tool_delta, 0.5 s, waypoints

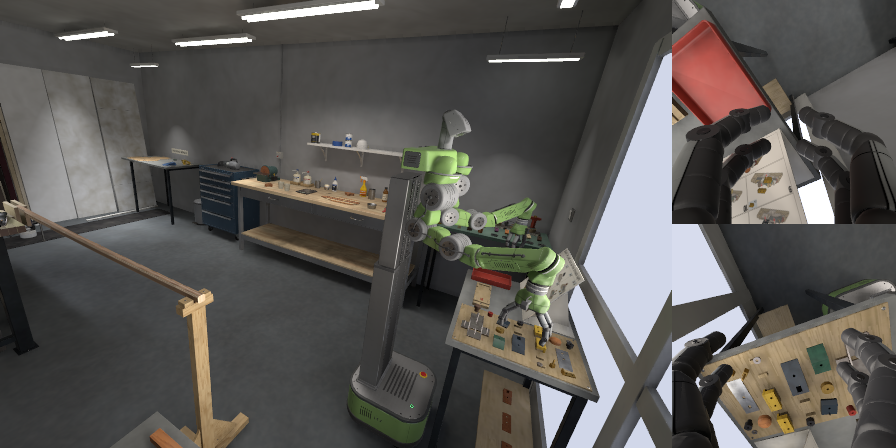R 683 603 837, 0 100 0, -66 0 75, 109, tips 18 -62 147, 18 62 147, -18 62 147, -18 -62 147. L 1080 590 1580, 0 100 0, 89 0 46, 26, tips 18 21 146, 18 -21 147, -18 -21 147, -18 21 147. Base. Camera 766, 3 32 95, 100 -8 0

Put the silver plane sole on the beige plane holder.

R400563525500499491470t500513500i500479500m500479500r500521500 L501501500500500500499t500500500i500500500m500500500r500500500 B500500500
